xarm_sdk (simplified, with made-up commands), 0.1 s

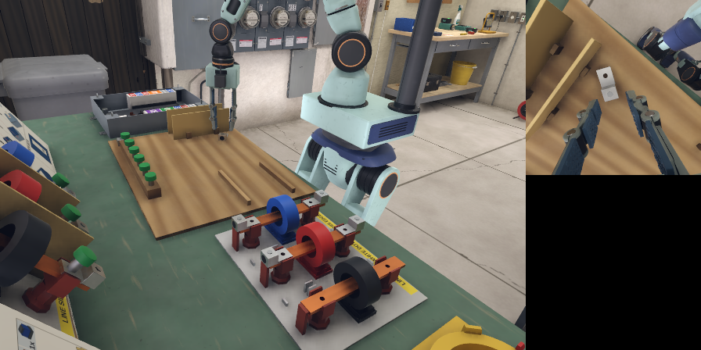R 304 -242 72, 0 0 -100, -78 63 0, 42. Base. Camera 816 727 491, -50 -72 -48, -83 55 5
arm.set_servo_cartesian([303.5, -242.4, 71.8, 179.8, 0.2, -128.7])
arm.set_gripper_position(259)
base.move(0.0, 0.0, 0.0)

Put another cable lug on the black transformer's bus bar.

arm.set_servo_cartesian([301.9, -248.6, 70.8, 179.9, 0.3, -127.9])
base.move(-0.1, 0.0, 0.0)
